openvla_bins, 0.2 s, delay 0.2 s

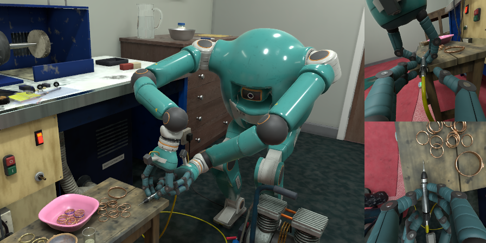R -84 215 951, -28 94 19, -77 -33 54, 8, tips 0 -13 144, 12 11 145, -12 13 146. L -54 210 998, -61 30 -74, -76 5 65, 32, tips 0 25 145, 12 -24 147, -12 -24 147. Camera 996, 3 -94 -33

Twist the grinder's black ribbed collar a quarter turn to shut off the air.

128 128 128 128 128 128 0 128 128 128 128 128 128 128 128 128 128 128 128 128 128 128 65 128 128 128 128 128 128 128 128 128
